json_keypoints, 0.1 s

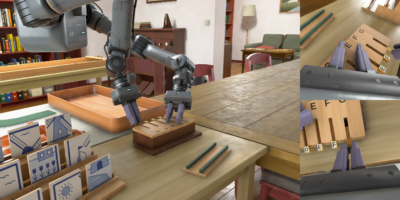R 368 -254 68, 38 -34 -86, -66 -75 0, 11. L 499 -252 76, -16 -88 -45, -98 18 -1, 27. Base. Camera 537 -1177 398, -12 96 -26, 99 12 -2
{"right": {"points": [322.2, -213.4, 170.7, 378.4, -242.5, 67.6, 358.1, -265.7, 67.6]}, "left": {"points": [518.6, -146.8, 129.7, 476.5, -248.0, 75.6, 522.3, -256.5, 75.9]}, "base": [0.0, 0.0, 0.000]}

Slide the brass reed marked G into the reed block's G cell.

{"right": {"points": [333.9, -223.6, 170.3, 387.9, -258.0, 68.3, 374.8, -273.0, 68.4]}, "left": {"points": [513.4, -144.4, 112.0, 472.1, -242.7, 52.2, 517.9, -251.0, 52.4]}, "base": [0.1, -0.1, 0.000]}
